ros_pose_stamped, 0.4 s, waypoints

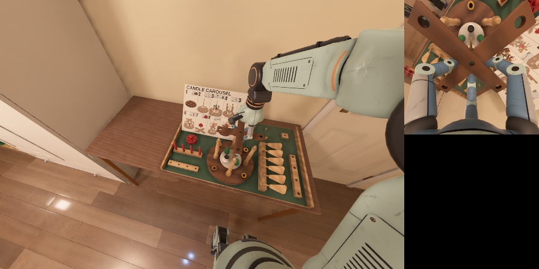R 431 144 286, 0 0 -100, 97 25 0, 38, tips 0 -34 146, 30 18 146, -10 6 146. Base. Camera 44 228 743, 57 15 -81, 25 -97 0
pose: {position: {x: 0.4308, y: 0.1437, z: 0.2856}, orientation: {x: -0.612, y: -0.791, z: 0.002, w: 0.001}}
gripper: {position: 0.0376}
thumb: {thumb_x: 0.0000, thumb_y: -0.0342, thumb_z: 0.1462}
index: {index_x: 0.0299, index_y: 0.0176, index_z: 0.1462}
middle: {middle_x: -0.0098, middle_y: 0.0058, middle_z: 0.1462}
base: {forward: 0.0000, left: 0.0000, turn_left: 0.000}

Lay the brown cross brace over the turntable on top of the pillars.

pose: {position: {x: 0.4280, y: 0.1439, z: 0.2786}, orientation: {x: -0.610, y: -0.792, z: 0.000, w: -0.001}}
gripper: {position: 0.0230}
thumb: {thumb_x: 0.0000, thumb_y: -0.0227, thumb_z: 0.1428}
index: {index_x: 0.0167, index_y: 0.0094, index_z: 0.1419}
middle: {middle_x: 0.0015, middle_y: -0.0020, middle_z: 0.1396}
base: {forward: 0.0002, left: 0.0000, turn_left: 0.000}
